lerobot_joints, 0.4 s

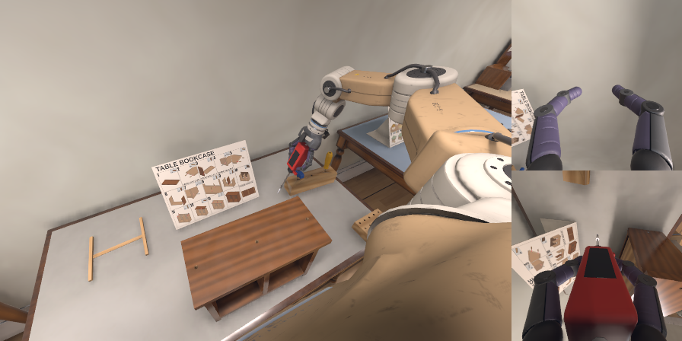R joints 91 67 -105 64 -66 22 -77, 411 -526 325, 18 26 -95, -97 22 -12, 34, tips 0 -24 145, 0 27 146. L joints 115 30 -85 131 -85 -62 -2, 511 130 723, 97 -24 -1, 1 1 100, 47, tips 0 32 146, 0 -31 146. Torso joints 733. Base. Head -40 44. Camera 79 -56 827, 55 -46 -70, -64 -77 0
{"right_j1.pos": 90.7, "right_j2.pos": 66.8, "right_j3.pos": -105.1, "right_j4.pos": 64.1, "right_j5.pos": -66.3, "right_j6.pos": 21.8, "right_j7.pos": -77.5, "right_grip.pos": 27, "right_thumb_x.pos": 0.0, "right_thumb_y.pos": -24.0, "right_thumb_z.pos": 145.3, "right_index_x.pos": 0.0, "right_index_y.pos": 27.0, "right_index_z.pos": 145.8, "left_j1.pos": 114.9, "left_j2.pos": 29.7, "left_j3.pos": -85.3, "left_j4.pos": 130.6, "left_j5.pos": -84.9, "left_j6.pos": -62.1, "left_j7.pos": -2.2, "left_grip.pos": 37, "left_thumb_x.pos": 0.0, "left_thumb_y.pos": 32.0, "left_thumb_z.pos": 146.2, "left_index_x.pos": 0.0, "left_index_y.pos": -31.2, "left_index_z.pos": 146.5, "t1.pos": 733.3, "forward.pos": 0.0, "left.pos": 0.0, "turn_left.pos": 0.0, "pan.pos": -40.0, "tilt.pos": 44.0}

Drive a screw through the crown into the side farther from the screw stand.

{"right_j1.pos": 96.5, "right_j2.pos": 59.5, "right_j3.pos": -104.5, "right_j4.pos": 69.6, "right_j5.pos": -68.0, "right_j6.pos": 22.4, "right_j7.pos": -64.9, "right_grip.pos": 16, "right_thumb_x.pos": 0.0, "right_thumb_y.pos": 15.4, "right_thumb_z.pos": 122.6, "right_index_x.pos": 0.0, "right_index_y.pos": -28.5, "right_index_z.pos": 108.5, "left_j1.pos": 115.4, "left_j2.pos": 29.8, "left_j3.pos": -84.8, "left_j4.pos": 130.3, "left_j5.pos": -84.8, "left_j6.pos": -61.3, "left_j7.pos": -2.6, "left_grip.pos": 37, "left_thumb_x.pos": 0.0, "left_thumb_y.pos": 32.4, "left_thumb_z.pos": 146.3, "left_index_x.pos": 0.0, "left_index_y.pos": -31.4, "left_index_z.pos": 146.5, "t1.pos": 728.3, "forward.pos": 0.0, "left.pos": 0.0, "turn_left.pos": 0.0, "pan.pos": -39.9, "tilt.pos": 44.0}
